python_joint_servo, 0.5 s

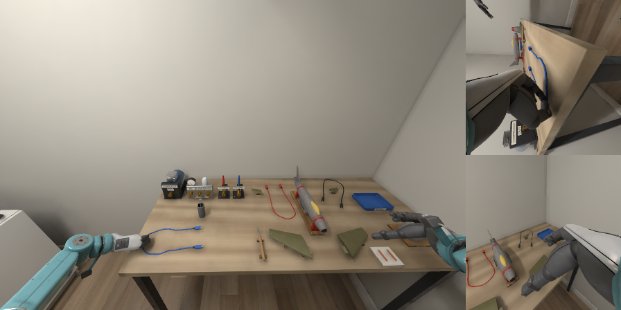R joints -12 54 17 132 27 -67 94, 448 -401 267, 57 36 -74, 59 -81 6, 96, tips 15 -12 123, 21 106 124, 4 106 125. L joints 14 38 -2 57 99 -56 -141, 491 435 6, 67 6 -74, -15 99 -6, 0, tips 18 -39 107, 19 -52 109, 6 -44 68. Torso joints 429. Base. Head 5 30. Camera 123 9 661, 86 8 -50, 10 -100 0
right.servo_j([-0.213, 0.936, 0.296, 2.304, 0.464, -1.173, 1.642])
right.gripper.move(0.096)
right.move_thumb(0.015, -0.012, 0.123)
right.move_index(0.021, 0.106, 0.124)
right.move_middle(0.004, 0.106, 0.125)
left.servo_j([0.249, 0.665, -0.035, 0.996, 1.729, -0.986, -2.460])
left.gripper.move(0.000)
left.move_thumb(0.018, -0.039, 0.107)
left.move_index(0.019, -0.052, 0.109)
left.move_middle(0.006, -0.044, 0.068)
torso.move(0.429)
base.move(0.000, 0.000, 0.000)
head.move(0.095, 0.519)

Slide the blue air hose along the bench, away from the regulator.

left.servo_j([0.275, 0.674, -0.023, 0.931, 1.744, -1.020, -2.506])
left.gripper.move(0.014)
left.move_thumb(0.016, -0.025, 0.106)
left.move_index(0.017, -0.069, 0.108)
left.move_middle(0.006, -0.044, 0.071)
